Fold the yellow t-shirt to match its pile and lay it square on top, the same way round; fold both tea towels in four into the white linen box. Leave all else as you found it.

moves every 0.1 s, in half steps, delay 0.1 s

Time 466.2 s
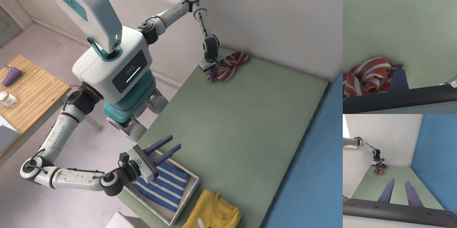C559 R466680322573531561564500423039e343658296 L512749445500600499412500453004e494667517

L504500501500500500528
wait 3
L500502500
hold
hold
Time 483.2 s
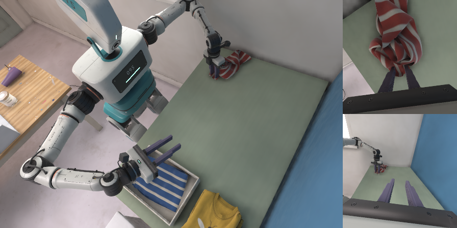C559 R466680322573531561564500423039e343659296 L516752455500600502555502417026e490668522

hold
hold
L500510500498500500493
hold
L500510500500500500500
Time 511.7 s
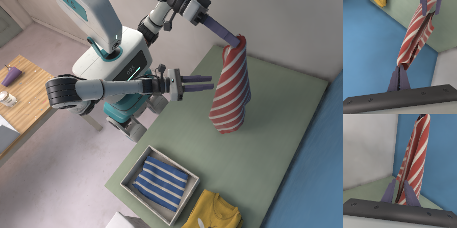C559 R508670378597524510510500400030e399606336 L526615368572553455511554583003e488609466

R529508501
R527508502
R530506503
R530506503
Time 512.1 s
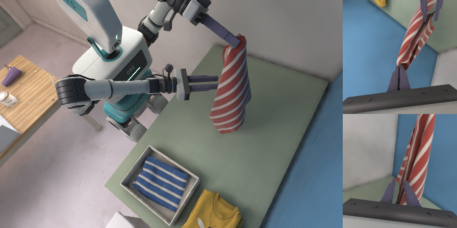C559 R515672379597524510510500400030e404608337 L526615368572553455511554583003e488609466

R523506503
R515504501
R506502501
hold
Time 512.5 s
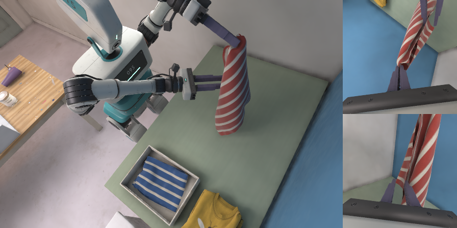C559 R519673379597524510510500401030e407610338 L526615368572553455511554583003e488609466

hold
hold
hold
hold
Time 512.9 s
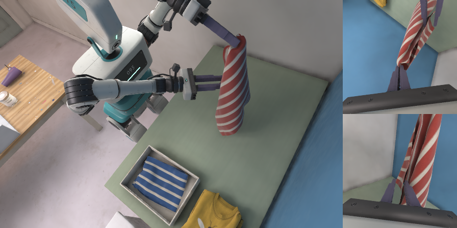C559 R519673379597524510510500401030e407610338 L526615368572553455511554583003e488609466

hold
hold
hold
hold
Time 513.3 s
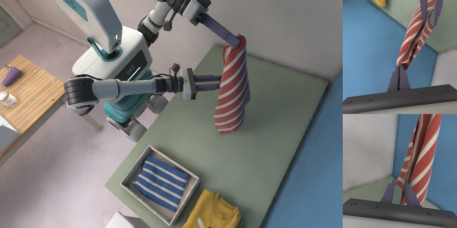C559 R519673379597524510510500400030e407610338 L526615368572553455511554583003e488609466

hold
hold
hold
hold
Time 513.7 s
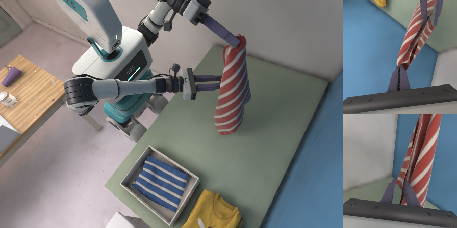C559 R519673379597524510510500400030e407610338 L526615368572553455511554583003e488609466

hold
hold
hold
hold
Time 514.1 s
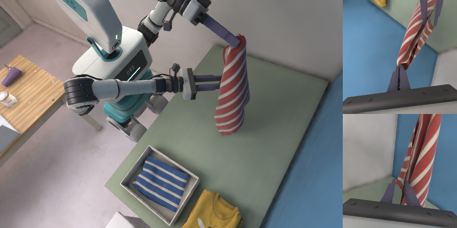C559 R519673379597524510510500400030e407610338 L526615368572553455511554583003e488609466

hold
hold
hold
hold
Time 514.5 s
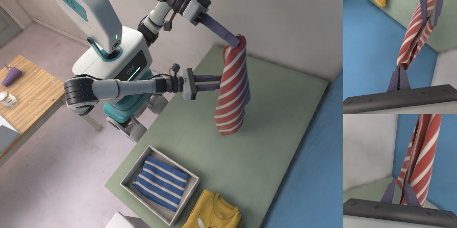C559 R519673379597524510510500400030e407610338 L526615368572553455511554583003e488609466

hold
hold
hold
R502502500
R501506498
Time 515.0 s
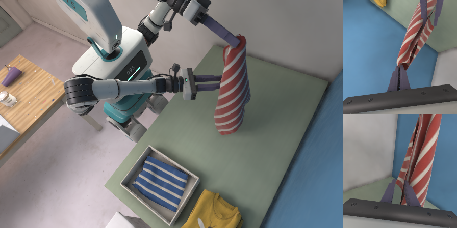C559 R519673379597524510510500400030e407610338 L526615368572553455511554583003e488609466

R501508498
R501508498
hold
hold
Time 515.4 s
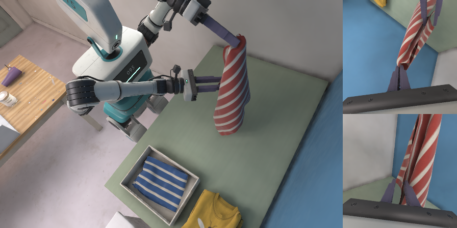C559 R520675379597524510510500400030e408611337 L526615368572553455511554583003e488609466

R500500500500500500470
hold
hold
hold
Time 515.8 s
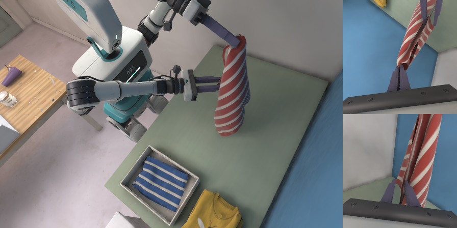C559 R520675379597524510510500400029e408611337 L526615368572553455511554583003e488609466

hold
hold
hold
hold
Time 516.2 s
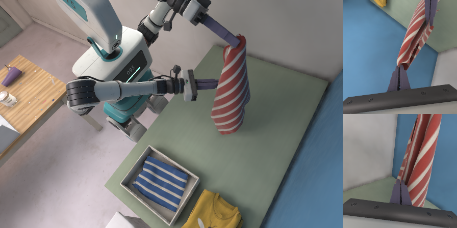C559 R520675379597524510510500400002e408611337 L526615368572553455511554583003e488609466

hold
hold
hold
hold
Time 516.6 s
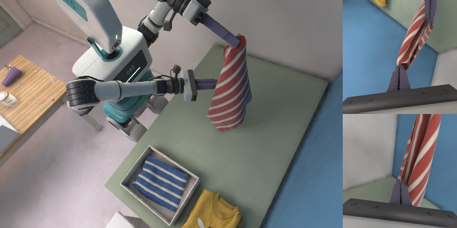C559 R520675379597524510510500400002e408611337 L526615368572553455511554583003e488609466

hold
hold
hold
hold
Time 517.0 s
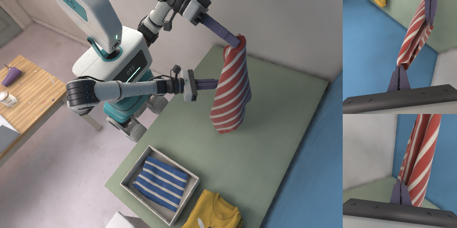C559 R520675379597524510510500400002e408611337 L526615368572553455511554583003e488609466

hold
hold
hold
hold
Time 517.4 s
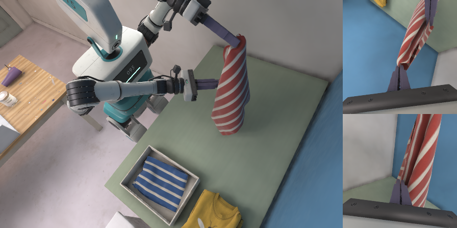C559 R520675379597524510510500400002e408611337 L526615368572553455511554583003e488609466

hold
hold
hold
hold
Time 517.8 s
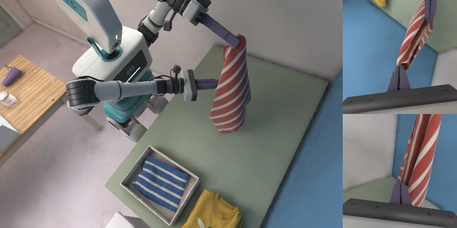C559 R520675379597524510510500400002e408611337 L526615368572553455511554583003e488609466

hold
hold
hold
hold
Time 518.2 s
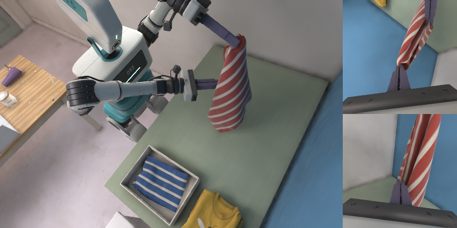C559 R520675379597524510510500400002e408611337 L526615368572553455511554583003e488609466

hold
hold
hold
hold
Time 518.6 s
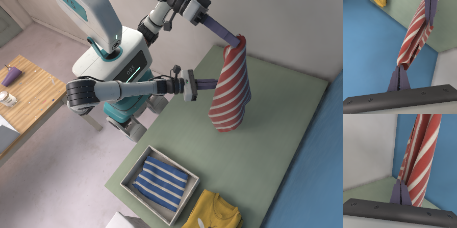C559 R520675379597524510510500400002e408611337 L526615368572553455511554583003e488609466

hold
hold
hold
hold
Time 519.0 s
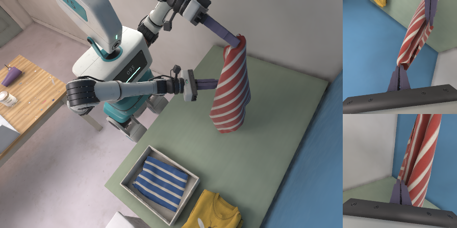C559 R520675379597524510510500400002e408611337 L526615368572553455511554583003e488609466

hold
hold
hold
hold
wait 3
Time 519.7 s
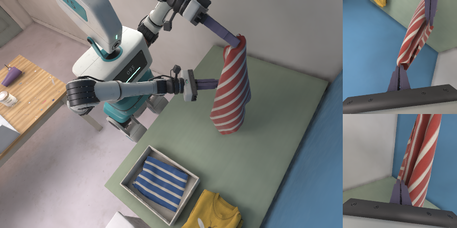C559 R520675379597524510510500400002e408611337 L526615368572553455511554583003e488609466

hold
hold
hold
hold
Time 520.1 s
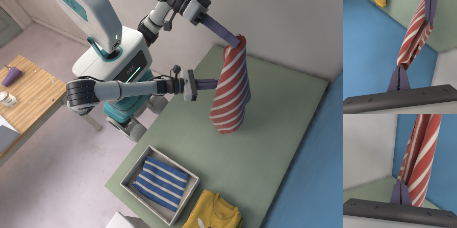C559 R520675379597524510510500400002e408611337 L526615368572553455511554583003e488609466

hold
hold
hold
hold
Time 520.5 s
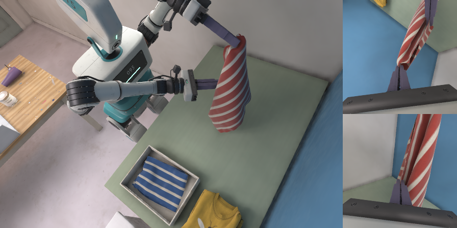C559 R520675379597524510510500400002e408611337 L526615368572553455511554583003e488609466

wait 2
R487498497500498500500 L500500502495498503500
R471498492500496502500 L501500504491498506500e500500510
R456496488500492502500 L504502507488496509500
R447492484499490504500 L505502511484494512500
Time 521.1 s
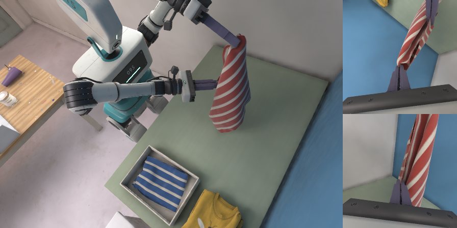C559 R515674378596525512512500401002e403610333 L526615369571553454509558581003e488610468

R450490479499490504500 L507506511481496515500
R457488473499490504500 L507506513481496515500
R463486466499490504500 L510508516481496515500
R466484461499490504500 L510512516479498515500
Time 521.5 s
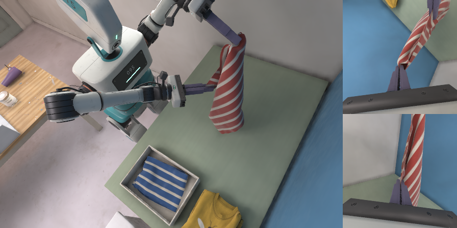C559 R505672372594528519520500402002e389610323 L528616372567554449499570572003e492614474

R467480457499490504500 L511516520479498517500
R467476457499492504500 L513518521480498519500
R468474454499492504500 L514520523478498520500e513530544
R471472456499492504500 L512522524478498520500
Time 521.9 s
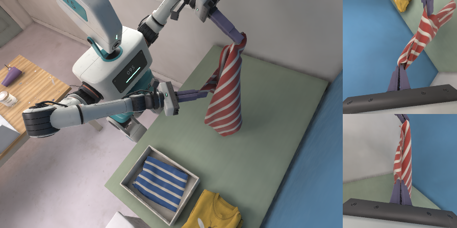C559 R497667363592531525526500403002e374612315 L530620376561553441488580559003e496620483

R472468461499492504500 L511520522479498517500
R475466465499492504500 L513518520479498517500
R480466470499492504500 L511514520480498519500
R486464475499492504500 L511510518480496521500
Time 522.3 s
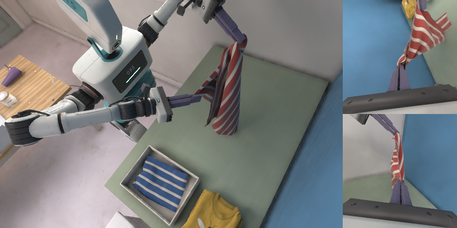C559 R492660354589534530532500405002e362613313 L532625380554551433475585546003e498628492

R490462478498492507500 L512506516480494521500
R490458478498494507500 L512506516482494521500
R492454477498494507500e486498501 L511504518483496523500
R493450479498494507500e492506494 L511506518483496523500
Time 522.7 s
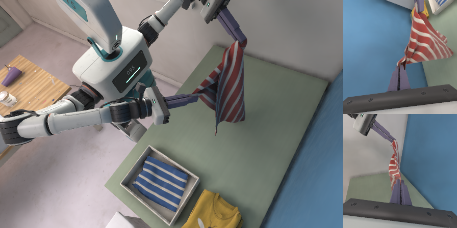C559 R490650350585538535538500407002e359612315 L533627383546550427459585532003e499634497

R497446478499494506500e498510490 L512506516483494523500
R499442478499494506500e505512488 L512504516483494523500
R499440478497492505500e513512487 L510504516483494523500
R501440479497494505500e518512489 L510504516484492520500
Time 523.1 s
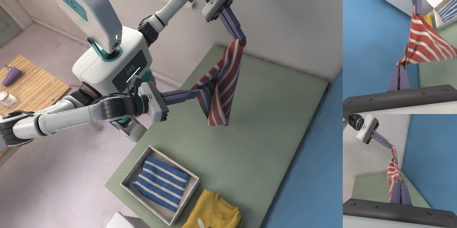C559 R490638347581544539543500410002e361613313 L533628385538547420443580519003e499639501

R502448483499496504500e519510491 L512504514490494517500
R503458485 L513504513493494512500
R499474488 L513502511
R496486493501500498500
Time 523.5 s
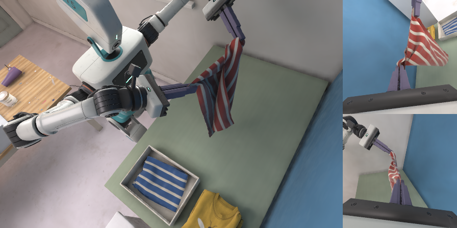C559 R491630345578548541546500411002e365614313 L532628386533543416432573510003e499641504

hold
R498494490
hold
hold
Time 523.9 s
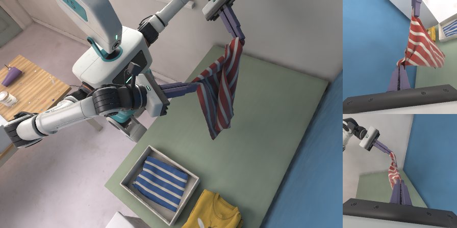C559 R491629345577548541547500412002e365614313 L532628386534543416432573510003e499641504

hold
hold
hold
hold
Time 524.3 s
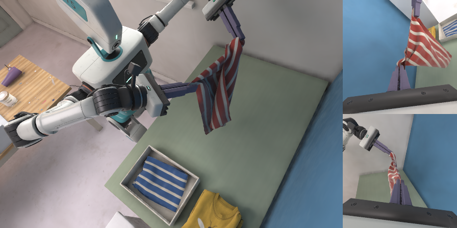C559 R491629345577548541547500412002e365614313 L532628386534543416432573510003e499641504

hold
hold
hold
hold
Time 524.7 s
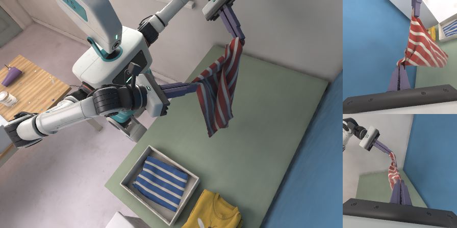C559 R491629345577548541547500412002e365614313 L532628386534543416432573510003e499641504

hold
hold
hold
hold
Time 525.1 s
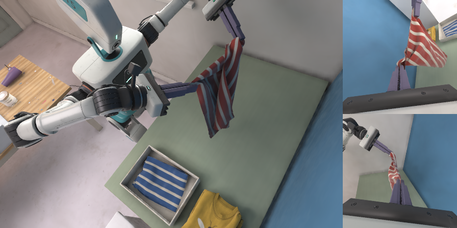C559 R491629345577548541547500412002e365614313 L532628386534543416432573510003e499641504

hold
hold
hold
hold
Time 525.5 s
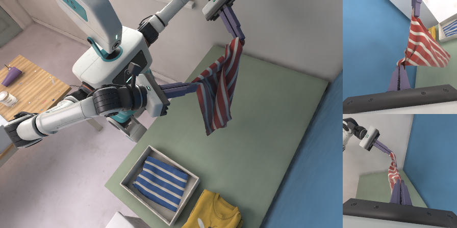C559 R491629345577548541547500412002e365614313 L532628386534543416432573510003e499641504

hold
hold
hold
hold
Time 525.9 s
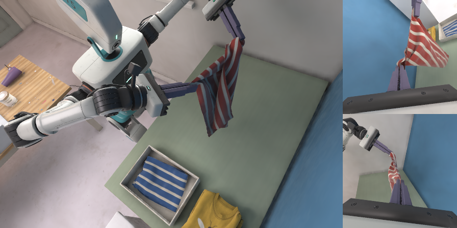C559 R491629345577548541547500412002e365614313 L532628386534543416432573510003e499641504

hold
hold
hold
hold
